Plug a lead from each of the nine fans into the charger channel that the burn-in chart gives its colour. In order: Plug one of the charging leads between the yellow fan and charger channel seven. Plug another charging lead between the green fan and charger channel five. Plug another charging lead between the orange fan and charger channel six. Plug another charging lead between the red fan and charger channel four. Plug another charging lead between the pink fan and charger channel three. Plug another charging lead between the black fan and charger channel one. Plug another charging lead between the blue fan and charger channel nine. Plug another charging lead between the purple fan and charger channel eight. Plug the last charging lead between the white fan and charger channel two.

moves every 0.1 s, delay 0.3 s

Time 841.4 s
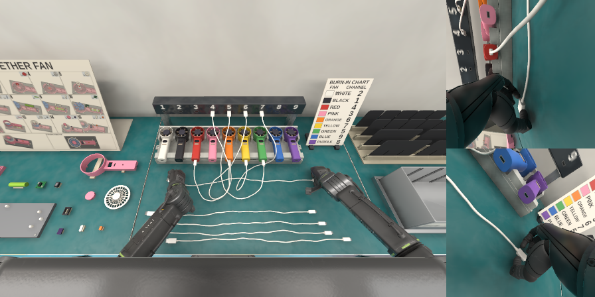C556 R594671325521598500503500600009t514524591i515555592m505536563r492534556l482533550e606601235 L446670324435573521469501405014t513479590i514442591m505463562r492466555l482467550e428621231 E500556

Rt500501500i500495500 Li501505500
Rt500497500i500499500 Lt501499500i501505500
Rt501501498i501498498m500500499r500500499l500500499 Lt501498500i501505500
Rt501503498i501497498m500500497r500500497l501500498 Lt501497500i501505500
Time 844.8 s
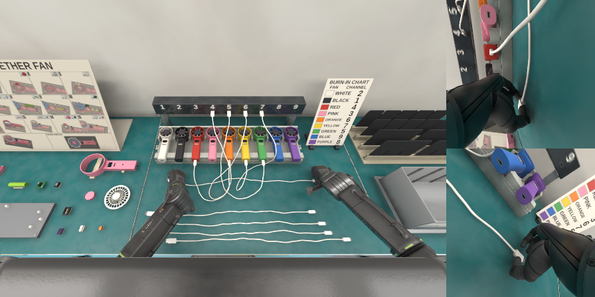C556 R594669324521598500503500600011t514522591i514556591m505536562r492534555l482533550e607600234 L446670324435573522469501405005t514473590i515448591m505463555r492465549l482466544e428621231 E500556

hold
R500497498
hold
hold
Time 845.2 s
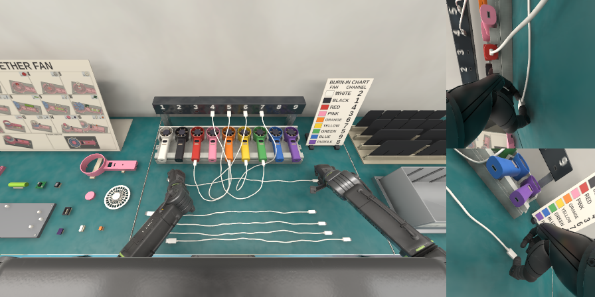C556 R595665323521598500503500600011t514522591i514556591m505536562r492534555l482533550e609597233 L446670324435573522469501405005t514473590i515448591m505463555r492465549l482466544e428621231 E500556

R497504501
R496508502
R496513502
R497515501
R498513500
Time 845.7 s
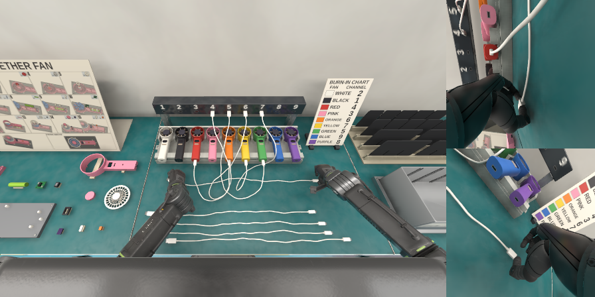C556 R595665323521598500503500600011t514522591i514556591m505536562r492534555l482533550e609597233 L446670324435573522469501405005t514473590i515448591m505463555r492465549l482466544e428621231 E500556

R498509500
hold
R499501499
R499500499
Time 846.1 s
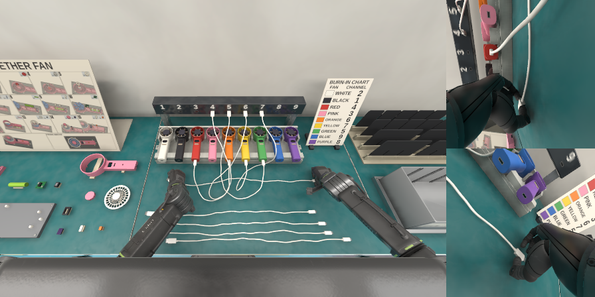C556 R594670324521598500503500600011t514522591i514556591m505536562r492534555l482533550e607600234 L446670324435573521469501405005t514473590i515448591m505463555r492465549l482466544e428621231 E500556

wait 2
Rt500505500i500496501
hold
Ri500495500
Ri501495500
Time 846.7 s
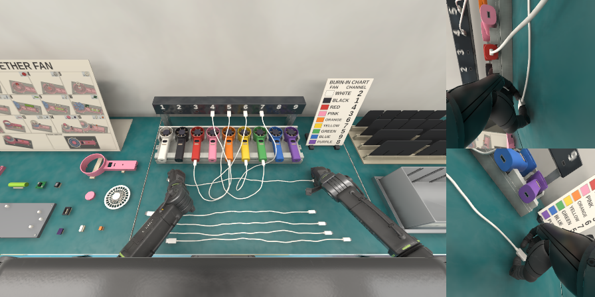C556 R594671324521598500503500600011t514522591i514556591m505536562r492534555l482533550e606601234 L446670324435573522469501405005t514473590i515448591m505463555r492465549l482466544e428621231 E500556

Rt500501500i501495500
Rt500501500i501495500
Rt500498500i500499500
Rt500501499i500498499m500500499r500500499
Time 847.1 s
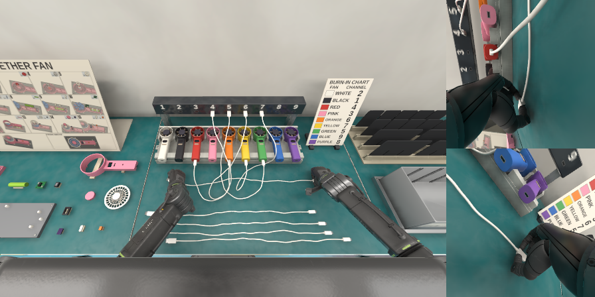C556 R594671324521598500503500600004t514527591i515551591m505536562r492534555l482533550e606601234 L446670324435573522469501405005t514473590i515448591m505463555r492465549l482466544e428621231 E500556

Rt500503498i500497498m500500497r500500497l501500498
hold
Rt501504498i501496499m500500497
Rm500500497r500500498l500500498
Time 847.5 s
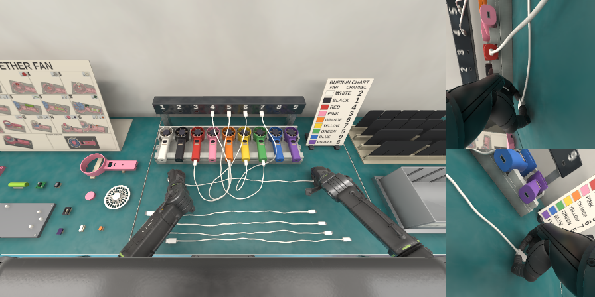C556 R594671324521598500503500600003t514527590i515549591m505536562r492534555l482533550e606601234 L446670324435573522469501405005t514473590i515448591m505463555r492465549l482466544e428621231 E500556

Rt501503499r499500498
Rm500500497r499500498l500500498
Rt500504499r500500498l500501498
Rr500501498
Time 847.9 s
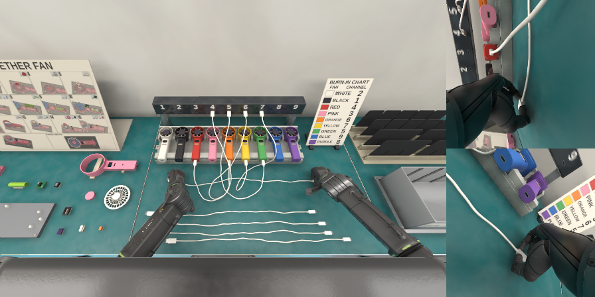C556 R594671324521598500503500600002t515527590i516548591m505537558r492534552l482533547e606601234 L446670324435573522469501405005t514473590i515448591m505463555r492465549l482466544e428621231 E500556

R499498499t501508497i501493497m500501499 L499500499t502493497i501507497
R498496499t502513494i502488493l500501499 L499498498t502488494i502512494
R497491497t502513493m500501499r500501499 L500494497t502485493i502514493m500499499r499499499l500499499
R496486495500499500500t501508496i501492495m500500498r500501498l500501499 L502489496t502487494i503513494
R496483486500496500500t501506497i501493496m500500498l500501499 L503485490500502500500t501492496i499508496m500499498r500499498
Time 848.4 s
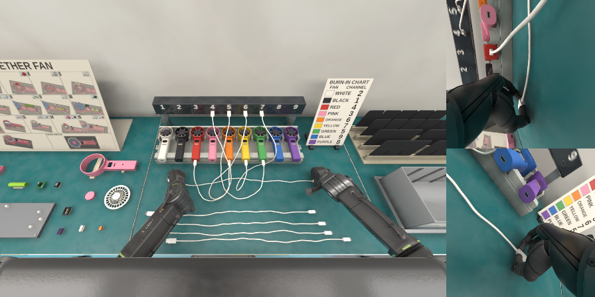C556 R594671324521598500503500600002t515528590i516548592m505537555r492535549l482534545e606601234 L446670324435573521469501405005t514473589i515448591m505463555r492465549l482466544e428621231 E500556

R496483474500492500500r500501499 L504484481500505500500t502494497i493506497
R495483462500488500500t501507497e526465477 L503485469500509500500
R495485451500484500500t501509496i502491495 L503486457500513500500t502492496i499508496
R494486446500482500500t501511495i502490494 L504487450500515500500t502490495i501509496
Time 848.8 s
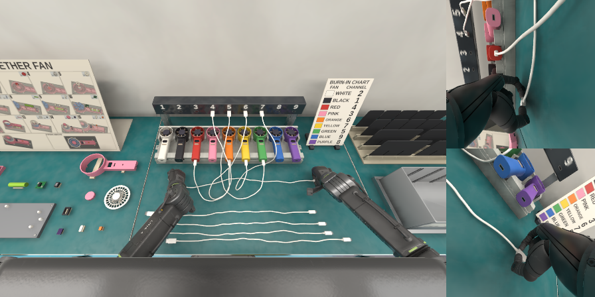C556 R593667322521598500501500600002t515528590i515548592m505537553r492536548l482535543e608598232 L446667323435573522469501405004t514473590i522450591m505462554r491464548l482465543e428621229 E500556

R493486444499480500500t501512494i502488493 L504487447500516501500t502488494i502510495
R488485451499480500500t501514493i502487492 L504487451500516501500t501487493i502512494e464473468
R481484463499479500500t502515492i503486491 L505486459500517500500t501485492i503513492e465473477
R470482482499479500500 L506483479500517500500i503514492
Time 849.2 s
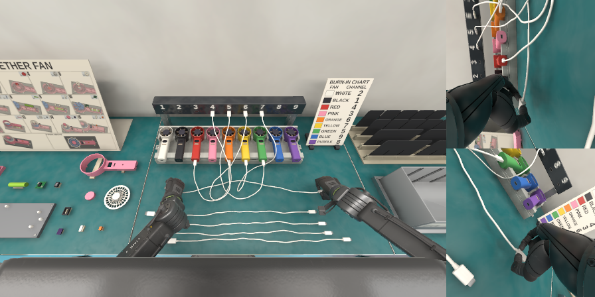C556 R592661307521598504484499599002t515528590i516548592m505537553r492536547l481535543e617584223 L448662310439573530456501410005t516473590i515449592m505462553r492464547l482465543e419616218 E500556

R458479503499479500500t502516492i502485490 L508481504500517500500t501484492i503515492
R449479518499480500500t502516491 L510478527500516500500
R444480525500480500500 L511476542499516500500
R441482526500479500500 L512474550499516500500
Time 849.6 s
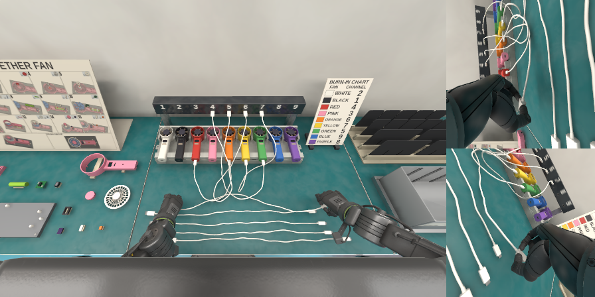C556 R586656294520598509460500591002t515528590i515548592m505537553r492536547l482535543e623570220 L450656297446573542439501421005t516473590i515449592m505462553r492464547l482465543e407607210 E500556

R438485525500479501500 L512473551500517500500
R436487523500478501500 L512473552500517500500
R435489523500478501500 L512474553500517499500
R434489523500478501500 L512475554500517499500
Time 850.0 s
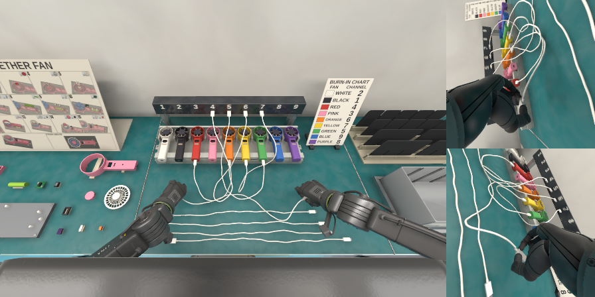C556 R570650299518598512441501581002t515528590i516548592m505537553r492536547l482535543e623574230 L454649306454573551426500433005t516473590i516449592m505462553r492464547l482465543e401607223 E500556

R434489523500478501500 L512476554500517499500
R434489523500479501500 L512477555500517499500
R435489522500479501500 L512478555500516499500
R435489522501479501500 L512478555500516499500
